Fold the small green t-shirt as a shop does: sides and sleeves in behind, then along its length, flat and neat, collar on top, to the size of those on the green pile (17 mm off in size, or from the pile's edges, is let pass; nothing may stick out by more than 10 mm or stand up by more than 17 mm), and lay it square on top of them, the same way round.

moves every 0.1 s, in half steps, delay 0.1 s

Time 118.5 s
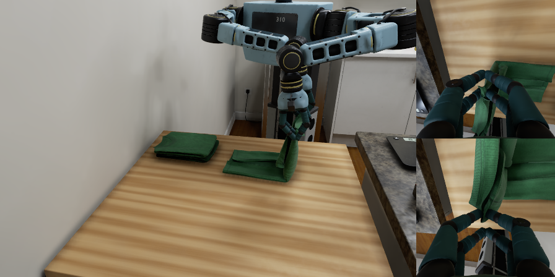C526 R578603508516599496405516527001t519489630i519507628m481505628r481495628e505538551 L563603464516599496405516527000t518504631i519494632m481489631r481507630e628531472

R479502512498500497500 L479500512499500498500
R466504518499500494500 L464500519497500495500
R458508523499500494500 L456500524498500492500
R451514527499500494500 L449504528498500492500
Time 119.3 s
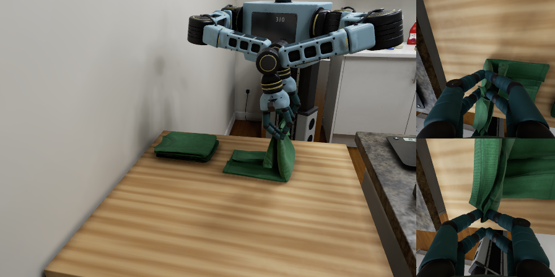C526 R567607513522597495406522526001t519489630i519507628m481505628r481495628e493539556 L551605470522597495406523527000t518504631i519494632m481489631r481507630e614531470

R451530524498500492500 L448524526498500492500
R452532521498500492500 L449530523498500492500e426512509
R456532519498500492500 L451532519498500492500e428510512
R459532517498500492500 L455534517
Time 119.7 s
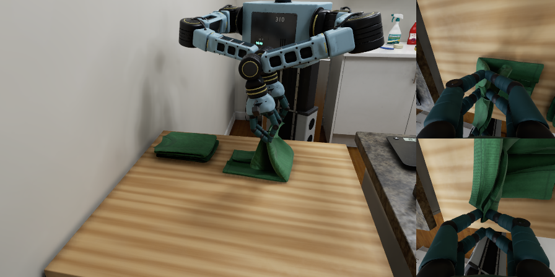C526 R558612516527596493408528526001t519489630i519506628m481505628r481495628e482543563 L542610474528596494408528527000t518504631i519494632m481489631r481507630e599533471

R462532515499500494500 L461532516497500495500
R469526511499500494500 L468528512497500495500
R477522509500500496500 L476522510
R488514507 L485514506
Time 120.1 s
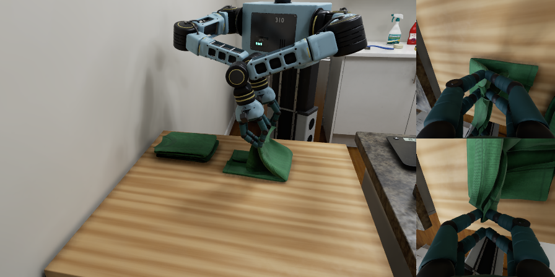C526 R553617518531595493409531526001t519489630i519506628m481505628r481495628e477546567 L536615475531595493409532526000t518504631i519494632m481489631r481507630e591535473

hold
hold
L501498502500500500500
hold
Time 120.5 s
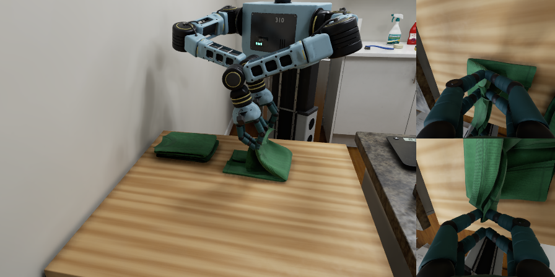C526 R552618518531595493409532526001t519489630i519506628m481505628r481495628e477546568 L535616476531595493409532526000t518504631i519494632m481489631r481507630e589536473

hold
R495502503499500498500 L496504505
R490508506 L492510507499500498500
R483512507 L488514507
R480516509500500496500 L484518509498500497500
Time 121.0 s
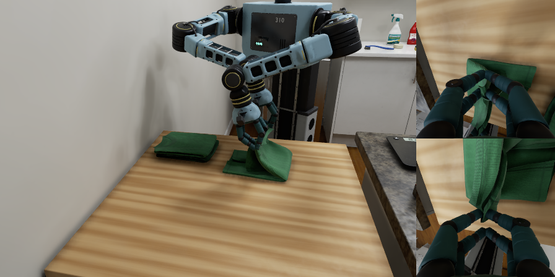C526 R551619519531595492409532526001t519489630i519506628m481505628r481495628e476547569 L535617476532595493409532526000t518504631i519494632m481489631r481507630e588537474

R480518509 L482522508500500496500
R477522509500500496500 L482524508
R475524508498500497500 L480526505500500496500
R474526506498500497500 L480528505498500497500
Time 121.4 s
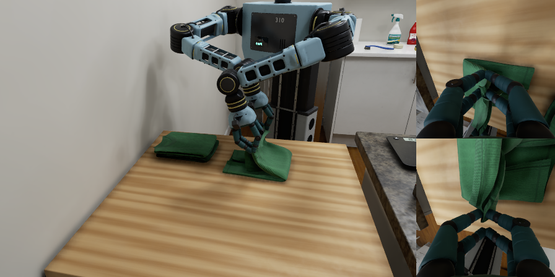C526 R548622520533594492410534526001t519489630i519506628m481505628r481495628e473549572 L532620477534594493410534526000t518504631i519494632m481489631r481507630e583540476

R474528506500500496500 L479532503498500497500
R473528505500500496500 L479532503498500497500
R474530504500500496500 L480534502498500497500
R475530501497500495500 L481534499498500497500
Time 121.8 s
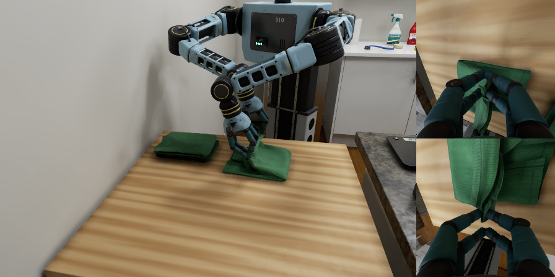C526 R544626520536593492411537526001t519489630i519506628m481505628r481495628e471551575 L528625477536593492411537526000t518504631i519494632m481489631r481506630e578543479

R475532501 L481534499498502497500
R477532500498500497500 L483532498500502496500
R479532500500500496500 L487532501500500496500
R482530501500500496500 L488532500498500497500
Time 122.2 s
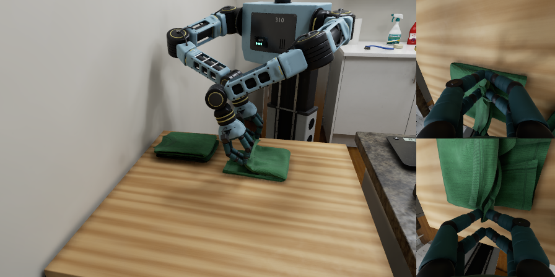C526 R540631520538592491411539525001t519489630i519506628m481505628r481495628e470554577 L526630477538592492412539526000t518504631i519494632m481489631r481506630e574547482

R486528499500500496500 L492530502498500497500
R490526499498500497500 L492528502
R493524500498500497500 L495524503498500497500
R496522500 L497522502
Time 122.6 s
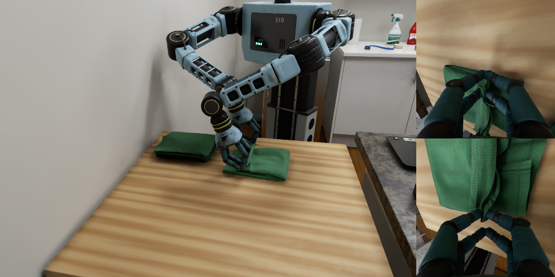C526 R537636520540591491412541525001t519489630i519506628m481505628r481495628e470557579 L524636477541591491413541526000t518504631i519494632m481489631r481506630e569552486

hold
R499508503
hold
hold
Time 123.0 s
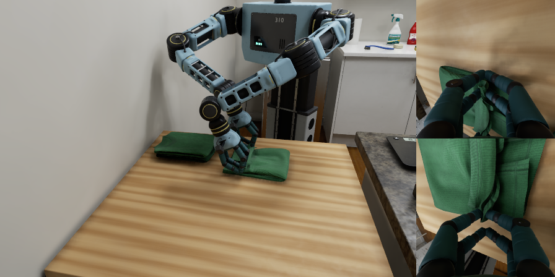C526 R537638520541591490413542525001t519489630i519506628m481505628r481495628e470558580 L523638477541591491413542525000t518504631i519494632m481489631r481506630e568553488

hold
hold
hold
R502500499 L504500500
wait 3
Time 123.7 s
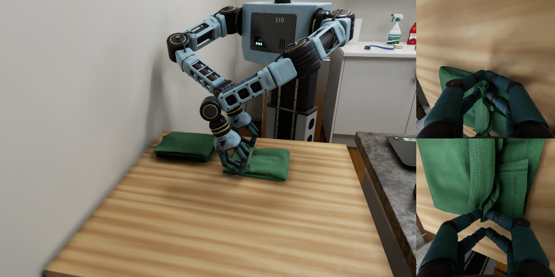C526 R537639519541591490413542525001t519489630i519506628m481505628r481495628e470559580 L523639476541591491413542525000t518504631i519494632m481489631r481506630e569553487

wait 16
Ri500484492 Li500526484r500479488
Rt500508496i500490495m500490495r500510495 Lt500490494i500518489m500517491r500486492
Rt500498500i500504501m500505501r500495501 Lt500505498i500500496m500502497r500502498
Rt500489501i500515503m500516503r500484503 Lt500517500i500485499m500490500r500515501
Rt500488502i500517504m500517503r500483503 Lt500518501i500483500m500487501r500517502
Rt500488501i500517502r500486502 Lt500514501m500486501r500517501
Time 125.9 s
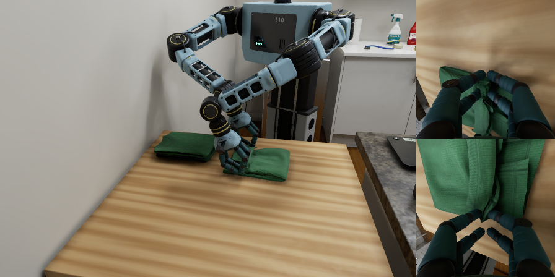C526 R537639519541591490413542525019t519481631i519516630m481516630r481484630e470559580 L523639476541591491413542525015t518517631i519485631m481483630r481516630e569553487

Rt500494501i500508501 Lm500493501r500508501
Rt500499500i500503500 Lr500502500
Ri500499500
Lm500501500
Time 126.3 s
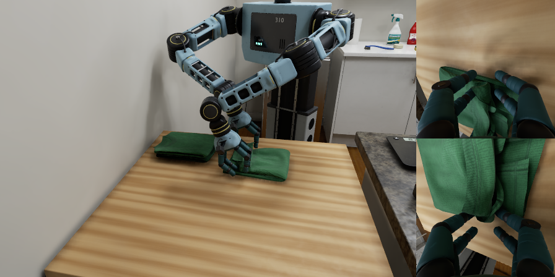C526 R537639519541591491413542525033t519476631i519524631m481523631r481477631e470559580 L523639476541591491413542525029t518523631i519477631m481476631r481524631e569553487

hold
hold
hold
hold
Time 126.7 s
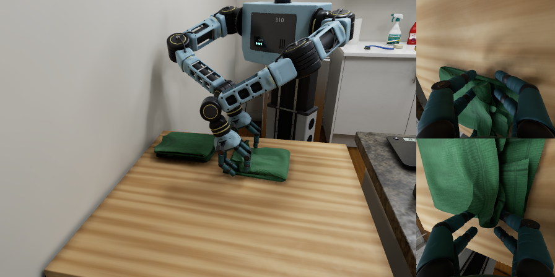C526 R537639519541591491413542525031t519476631i519523631m481523631r481477631e470559580 L523639476541591491413542525030t518523631i519477631m481477631r481523631e569553487

hold
hold
hold
hold
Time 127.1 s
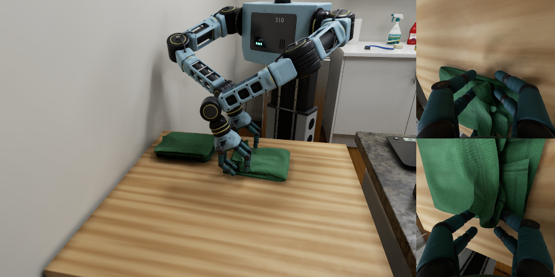C526 R537639519541591491413542525031t519476631i519523631m481523631r481477631e470559580 L523639476541591491413542525030t518523631i519477631m481477631r481523631e569553487

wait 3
R499498503502502503500 L499498503502500503500
R496498505502502508500 L497498502502500508500
R491498505503502512500 L493498504503500512500
R489500504505500516500e505482485 L489500504503500517500
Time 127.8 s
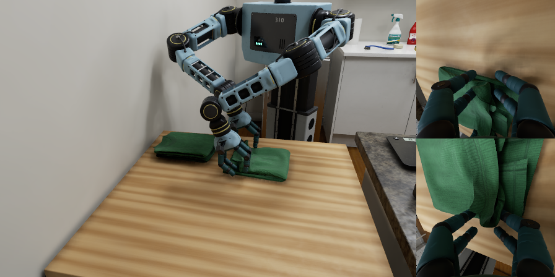C526 R536639520539592491412540526031t519476631i519523631m481523631r481477631e470558579 L523639477539591491412540526030t518523631i519477631m481477631r481523631e570553486

R485500506504500519500e507474480 L485500506505500520500
R483498507506500522500e508476479 L483498507506500522500
R482498508505500525500e510478478 L482498508505500525500
R482496508505500525500e512480477 L482496508505500525500
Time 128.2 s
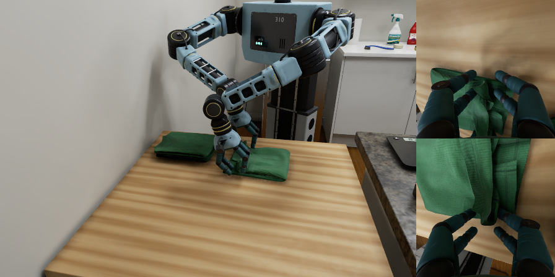C526 R533639520530595493409530527031t519476631i519523631m481523631r481477631e472554576 L520639477529595494408530527030t518523631i519477631m481477631r481523631e573551484

R480496509505500525500 L480496509505500525500
R477496509505500525500 L477496509505500525500
R477496509507500524500 L477494509505500525500
R476496507505500525500 L476494510505500525500
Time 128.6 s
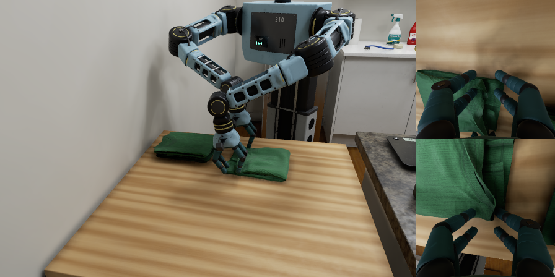C526 R530638522516599496405517528031t519476631i519523631m481523631r481477631e473551573 L516639478516599496405517527030t518523631i519477631m481477631r481523631e577550481

R476496510506500522500 L477494509507500524500
R476496510506500522500 L476496510506500522500
R476496510505500520500 L477496509505500520500
R477496509504500519500 L477496509504500519500
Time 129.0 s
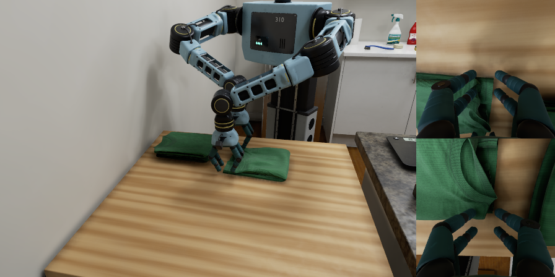C526 R525638523504600499404504528031t519476631i519523631m481523631r481477631e474548571 L512638480504600500404504528030t518523631i519477631m481477631r481523631e580550479

R476496510502500515500 L477496509504500514500
R476498510502500511500 L476496510502500511500
R476498510 L476498510
R476498510502500503500 L477498511
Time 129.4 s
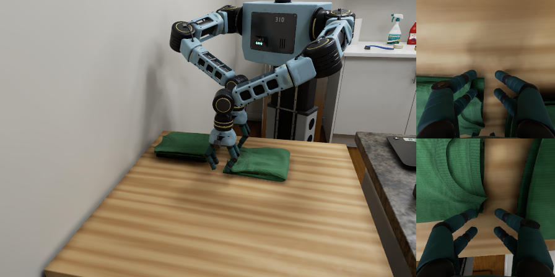C526 R521638524496600501404496528031t519476631i519523631m481523631r481477631e474546570 L508637481496600501404496528030t518523631i519477631m481477631r481523631e580551479

R477496509 L478498510
R482494508 L482494508
R485490506499500498500 L485488506
R490484506498500497500 L489482504499500498500
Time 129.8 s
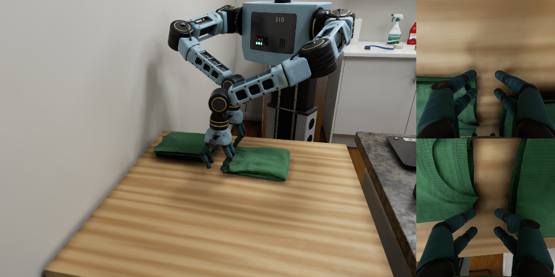C526 R517637525495600502404495528031t519476631i519523631m481523631r481477631e473545572 L504637482495600501404495527030t518523631i519477631m481477631r481523631e577551481

R493478504499500494500 L493478504500500496500
R497476502 L498476504499500494500
R499482503 L499482503
L501488502
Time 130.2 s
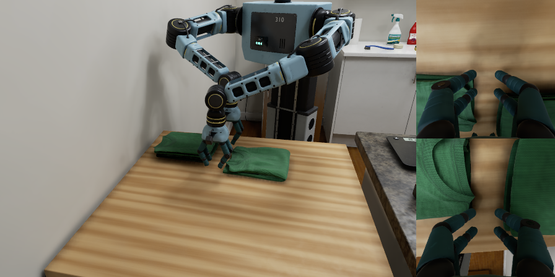C526 R516634525498600501404498528031t519476631i519523631m481523631r481477631e470544574 L503634482498600501404497528030t518523631i519477631m481477631r481523631e575550482

R501496502
hold
hold
R509500499499500498500t500497500i500503500m500503500r500497500 L510498501t500503500i500497500m500497500r500503500
R519500496501500497500 L520498498499498498500
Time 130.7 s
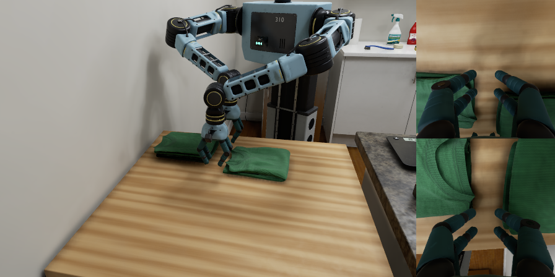C526 R516633525498600501404498528031t519476631i519523631m481523631r481477631e470544574 L503633482498600501404498528030t518523631i519477631m481477631r481523631e575549481

R529500494500500496500t500498500 L532500495496498498500
R534500491501498495500 L540500493495500496500
R539500491501498495500 L544502493495500496500
R541500490501498495500 L546502492495500496500
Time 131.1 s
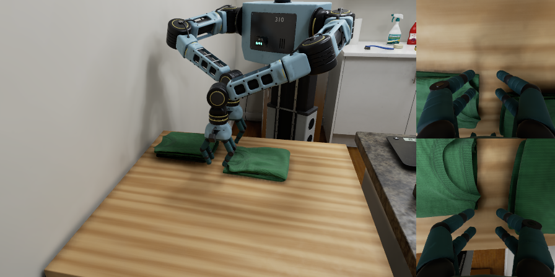C526 R520633524501600501404500528036t519474631i519526631m481526631r481474631e472545572 L508633481500600499404500527035t518526631i519474631m481474631r481526631e579548479

R542502489501500495500 L544502493495500496500
R541504490501500495500 L545502490495500496500
R539506491501500495500 L542506492495500496500
R536510490501500495500 L540510493495500496500
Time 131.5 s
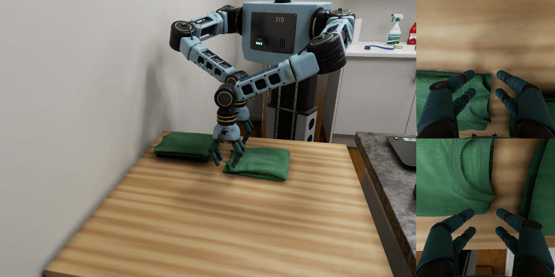C526 R527634522503600503404503527036t519474631i519526631m481526631r481474631e476547569 L515634479502600496404503527036t518526631i519474631m481474631r481526631e584547476

R532514491501500495500 L534514494
R525514492 L528514497498500497500
R517510497501500497500 L520510498
hold
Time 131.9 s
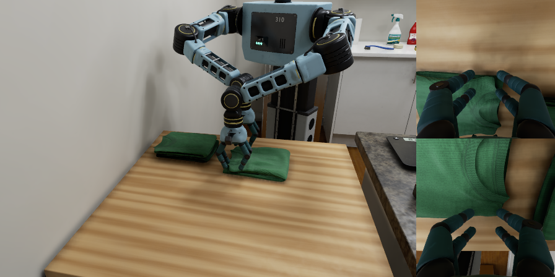C526 R532636520506600504404505527036t519474631i519526631m481526631r481474631e479549567 L520636478503600494404505527036t518526631i519474631m481474631r481526631e587547475

L504502502499500498500
hold
hold
hold
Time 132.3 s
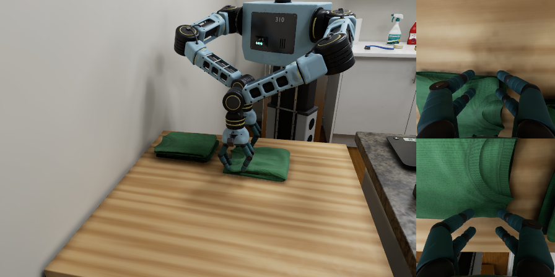C526 R532636520506600504404505527036t519474631i519526631m481526631r481474631e479550567 L521637478504600494404506527036t518526631i519474631m481474631r481526631e587547475

L501498502
R501500502
R499504503 L501502502
R499510503 L503508501
R499518503 L503516501498500501500
R499520503 L504520500
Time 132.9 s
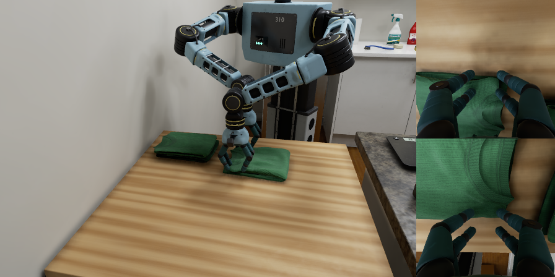C526 R532637520507600504404505527036t519474631i519526631m481526631r481474631e479550567 L521637478504600494404506527036t518526631i519474631m481474631r481526631e587548475

R498520501 L504520500
R498518501 L504518500
R499512503
hold
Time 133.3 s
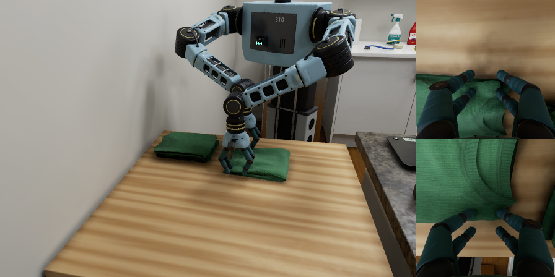C526 R532641520506600504404505527036t519474631i519526631m481526631r481474631e480552567 L521641478504600493404505527036t518526631i519474631m481474631r481526631e587549476

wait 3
R501500502 Lr500499500
hold
Lm500499500
R501502502 L501502502
R501504502 L501504502
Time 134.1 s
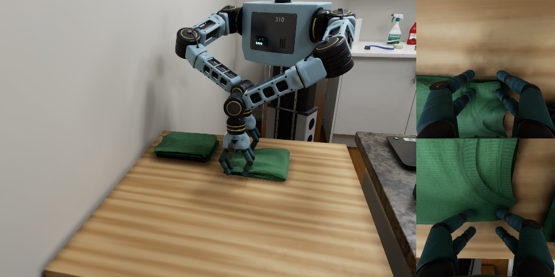C526 R532641520506600504404505527036t519474631i519526631m481526631r481474631e480552567 L521641478504600493404505527036t518526631i519474631m481474631r481526631e587550476

hold
R499504503 L501504502
Ri500501500 L500504500
R499504503
R501504502 L500504500
L501506502
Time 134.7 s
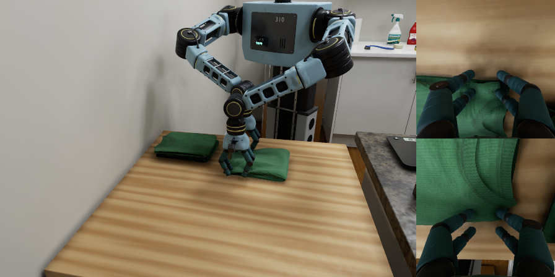C526 R532642521506600504404505527036t519474631i519526631m481526631r481474631e480553567 L521642478504600494404505527036t518526631i519474631m481474631r481526631e586550476

R501504502
R499506503
hold
L502506499
Lm500500501r500501500
Ri500501501
hold
Lr500501501
hold
Rt500500499
hold
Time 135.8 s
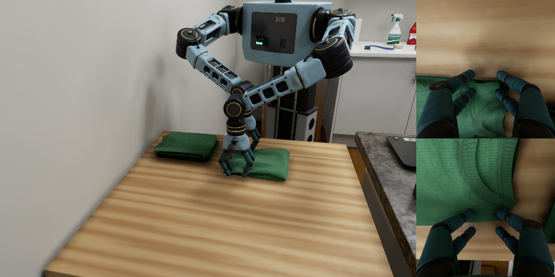C526 R532642521506600503404505527036t518474631i519526631m481526631r481474631e480553567 L521642478504600494404505527036t518526631i519474631m481474631r481526631e586550476

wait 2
Rt499500501
hold
R501504502
Lr500502501
hold
Ri500502502
Rt501500501
Rt501500500
Ri500502501
R499506503501500502500 Lm500501500
R499506503502500503500 L503506501499500498500
Ri500502500
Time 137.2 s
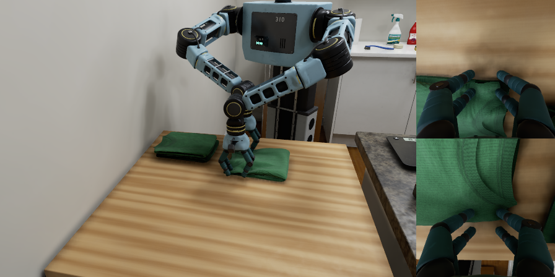C526 R532642521505600503404504527036t519474631i519526632m481526631r481474631e480553566 L521642478504600494404505527036t518526631i519474631m481474631r481526631e586550476

hold
R503504501
Ri500499500m500498500r500501500 L504506500t500499500i500502500m500501500r500500501
R505506501t500505499i500491498m500491498r500509498 L506506499t500496499i500507498m500507498r500494499
R507506500t500511497i500482495m500482495r500517495 L508506498t500496500i500504500m500503500r500496500
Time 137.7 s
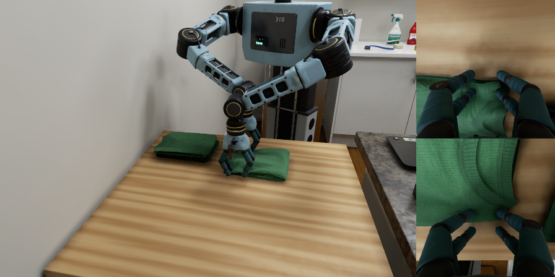C526 R532642521504600504404503527035t519475631i519525631m481524631r481475631e481553566 L522642478504600494404506527033t518525631i519476631m481475631r481526631e586550476

Rt500517495i500473490m500474490r500526490 L508506498498500497500t500494499i500509498m500509498r500491498
R506504499t500518494i500473489m500475489r500526489 L509506499t500497501i500502501m500503501r500496501
R506502499501500497500t500514495r500518492 L509506499t500497499i500505499m500505499r500494499
R507502500t500509498i500489496m500491497r500509497 L509504499498500497500t500492497i500512496m500513496r500486496
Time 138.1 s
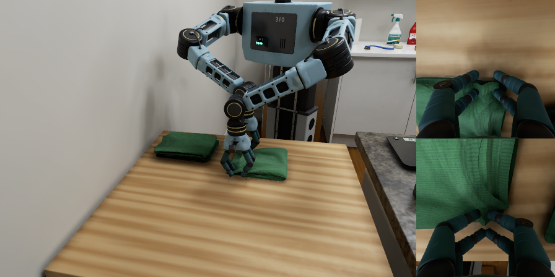C526 R534643520505600504404503527005t519486627i519507626m481505625r481494625e482553565 L522642477505600494404507527022t518520631i519481631m481480630r481522631e587550476

R507504500t500508498i500492497m500493498r500506498 Lt500499500i500502500m500501500r500498500
R507504500t500509498i500489496m500491497r500509497 L508504498498500497500t500495499i500507498m500508498r500491498
R507506500t500510497i500487494m500489495r500511495 L506504499t500500502i500496502m500500502r500500502
R507506500499500498500t500511496i500484493m500487494r500514494 L508504498498500497500t500499500i500502500m500503500r500497500
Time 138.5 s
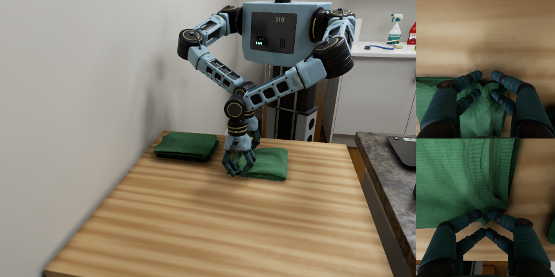C526 R534643520506600504404504528004t519488628i519508627m481506627r481494627e482553565 L523642477507600493404508526011t518515630i519488629m481485629r481517630e587550476

R509506499t500513495i500481491m500484492r500516492 L508504498t500493498i500511496m500511496r500487496
R509504499m500484491 L510504497498500497500t500497501i500501502m500502502r500497501
R509504499501498497500t500514495i500480491m500483491r500517491 L510504497i500499502m500501502r500503501
R509506499t500514494i500480490m500483490 L508502498496500498500t500502501i500498502m500500501r500499500
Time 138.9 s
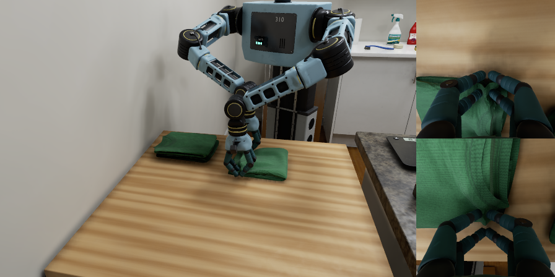C526 R535642520506600503404505528004t519488629i519508627m481505627r481495627e482554565 L524642477508599493404510526005t518512631i519490630m481487630r481515630e587550476

R509506499r500517490 L508504498t500493497i500511496m500511496r500487496
R507506500501500497500t500515494i500479489m500482490r500518490 L508504498498500497500t500495500i500504501m500504501r500497501
Lt500497501m500502501r500503501
Lt500499502i500500502m500496501r500504501
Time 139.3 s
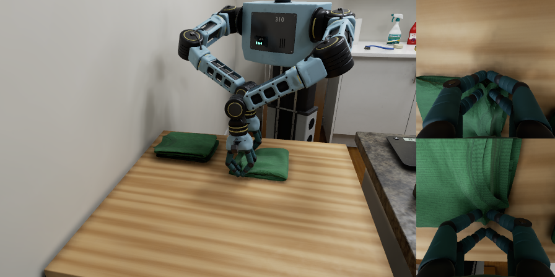C526 R536642520507600503404506527003t519489629i519508628m481505627r481495627e482554565 L525642477510599492404511526000t518509631i519494630m481489631r481515631e587550476

Rt500515493i500478489 Lt500496500i500504500
R503506501 L503506501t500495500i500505500
Rm500481489 Lt500494500i500505500
Lt500494500i500506500
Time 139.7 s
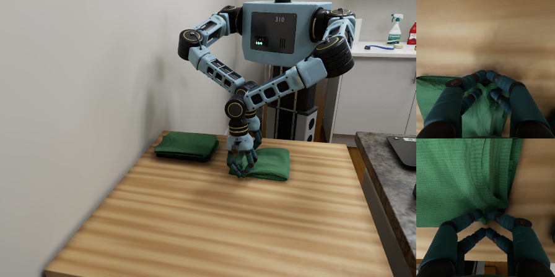C526 R536642519508600503404507528003t519489629i519508628m481505627r481495627e482554565 L526642476510599492404512526000t518507632i519494632m481486630r481516630e587550476

L502506499t500496498i500506497m500502499r500499500
Lt500490495i500515492m500511496r500490497
Lt501484491i500525485m500521491r500480492
L503506501t501478487i500532479m500527486r500473487
hold
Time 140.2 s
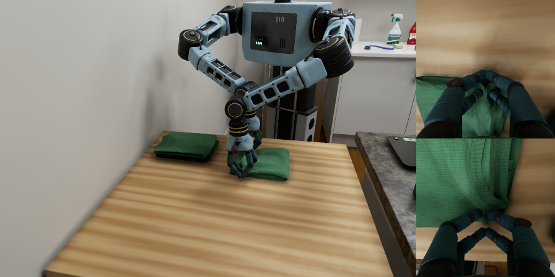C526 R536642519508600503404507528003t519489629i519508628m481505627r481495628e482554565 L526642476510599492404512526000t518505632i519495632m481492629r481512629e587550476

Lt500479488
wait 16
R503500501 L500500500
R503494501 L500494500
R503488501499500498500r500519489 L500486500502502499500
R501482502497500499500 L500480500
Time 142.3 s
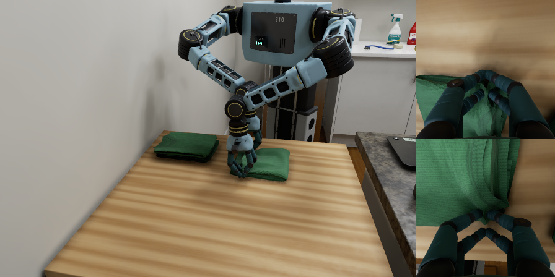C526 R536642519508600503404507527003t519489629i519508628m481505627r481495628e482554565 L526642476510599492404512526000t519505631i519495632m481492628r481511629e587549476

R502476503i500478488 L501476502504502500500
R500474504496500500500 L502474503504500500500
R500474504 L502472503504500500500
R501474502 L501474502504500500500
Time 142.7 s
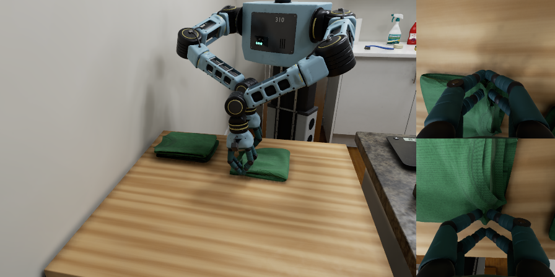C526 R537638519508600501404507527003t519489629i519508629m481505628r481495628e481551566 L526638476510599495404511527000t519505631i519495632m481492629r481511629e588548475

R501476502498498501500 L498476501
R501480502 L499480503
R499488503498500501500 L499486503502500499500
hold
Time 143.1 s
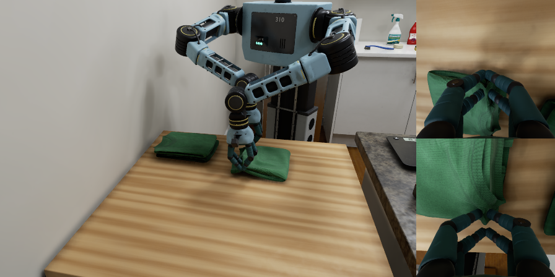C526 R537635519507600500404507527003t519489629i519508629m481505628r481495628e480549566 L526635476510599496404511527000t519505631i519495632m481492629r481511629e589546474

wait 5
L500500504
hold
hold
hold
